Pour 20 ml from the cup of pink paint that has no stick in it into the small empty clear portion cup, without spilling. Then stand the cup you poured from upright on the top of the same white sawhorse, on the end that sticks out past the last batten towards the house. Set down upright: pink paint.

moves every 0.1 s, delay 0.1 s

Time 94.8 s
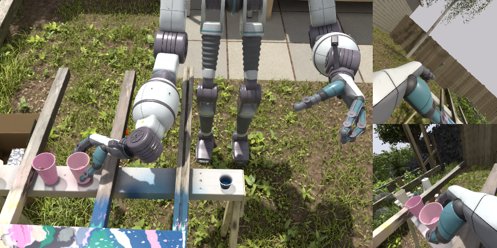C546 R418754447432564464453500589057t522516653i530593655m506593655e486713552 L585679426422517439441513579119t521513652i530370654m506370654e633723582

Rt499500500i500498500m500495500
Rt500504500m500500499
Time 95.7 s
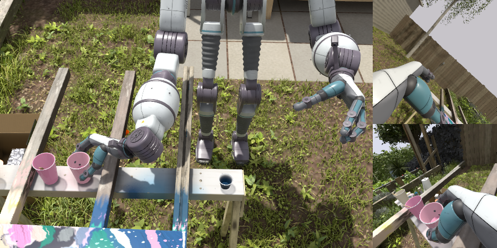C546 R418754447432564464453500588050t521519653i530590654m506590655e486713552 L585679426422517439441513579119t521513652i530370654m506370654e633723582

R500489500e496500501
R504477500500499500500e497502504
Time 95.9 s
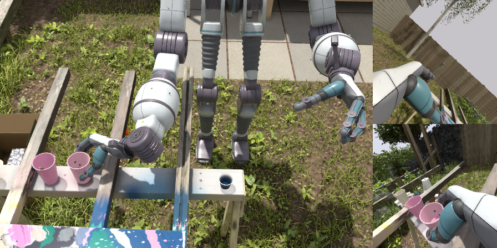C546 R418754447432564464453500588050t522519653i530590654m506589655e486713552 L585680426422518439441513579119t521513652i530370654m506370654e633723582

R510464500500496500500
R519458501500492500500
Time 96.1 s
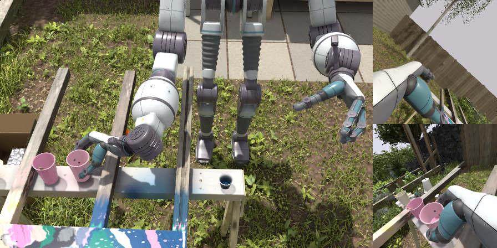C546 R418749447432564464453500588050t522519653i530590654m506589655e485714553 L585679426422517439441513579119t521513652i530370654m506370654e633723582

R526460502500486501500
R531468502500482501500
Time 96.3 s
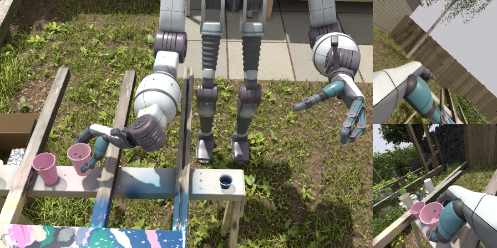C546 R422741446435565461449500586050t522519653i530590654m506589655e486715556 L585680426422517439441513580119t521513652i530370654m506370654e633723582

R534476503500480501500e500516533
R536482502501481501500e498513530
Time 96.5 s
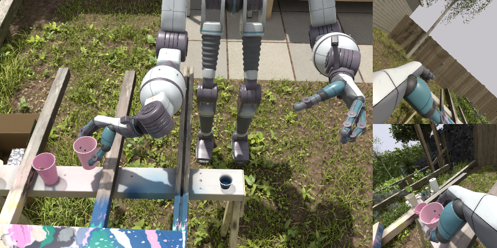C546 R428734447440564453439500579050t522519653i530590654m506589655e487718562 L585680426422517439441513580119t521513652i530370654m506370654e633723582

R538487502504481503500
R539491500506482505500
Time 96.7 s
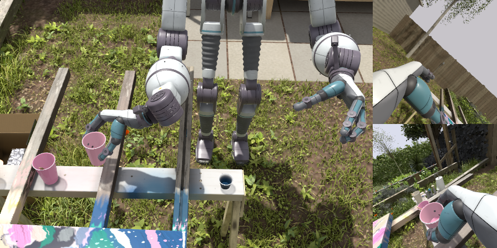C546 R436730447446564446429500570050t522519653i530590654m506589655e486721568 L585680426422517439441513580119t521513652i530370654m506370654e633723582

R539494500508483506500
R539496500509484506500e497504514
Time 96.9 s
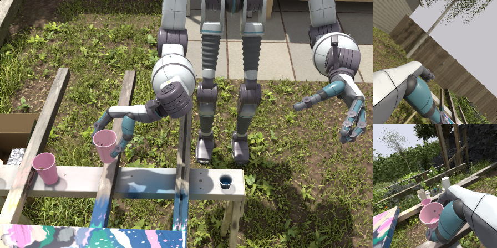C546 R444728447452565442420495560050t522519653i530590654m506589655e486723573 L585679426422517439441513579119t521513652i530370654m506370654e633723582

R539497500510485506500e496503511
R539499499511485506500e497502508
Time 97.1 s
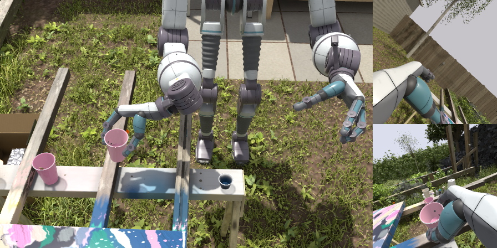C546 R452727447455567441414488550050t522519653i530590654m506589655e486724576 L585679426422517439441513580119t521513652i530370654m506370654e633723582

R540501499511485506500e501502506
R542502499512486505500e502501504
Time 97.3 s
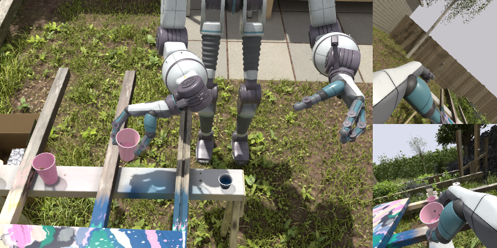C546 R460727447458569441411480540050t522519653i530590654m506589655e485724577 L585679426422517439441513579119t521513652i530370654m506370654e633723582

R543503500513486505500
R543504499513486505500
